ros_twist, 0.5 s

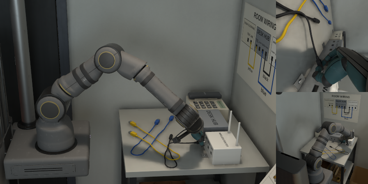R 594 -26 29, 55 -2 -84, 3 100 0, 1, tips 20 30 90, 15 48 92, 5 38 53. Base. Camera 220 -1265 767, 9 92 -39, 100 -9 2

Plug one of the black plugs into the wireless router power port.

twist: {linear: {x: -0.011, y: 0.001, z: -0.003}, angular: {x: 0.00, y: 0.00, z: 0.00}}
gripper: {position: 0.006}
thumb: {thumb_x: 0.002, thumb_y: -0.033, thumb_z: 0.012}
index: {index_x: -0.007, index_y: 0.032, index_z: 0.015}
middle: {middle_x: 0.000, middle_y: 0.000, middle_z: 0.000}
cmd_vel: {linear: {x: 0.001, y: 0.000}, angular: {z: 0.000}}
